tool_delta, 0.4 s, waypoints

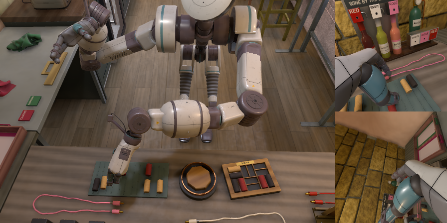R -370 526 723, 28 -15 -95, -89 32 -32, 119, tips 21 -14 152, 30 130 154, 6 130 155. L -251 884 397, -38 92 -1, 12 6 99, 35, tips 21 -20 153, 21 -97 155, 9 -54 93. Base. Camera 981, -3 78 62, 100 4 0

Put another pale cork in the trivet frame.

R500499500500500500500 L530492548502508483501t500500500i500500500m500500500
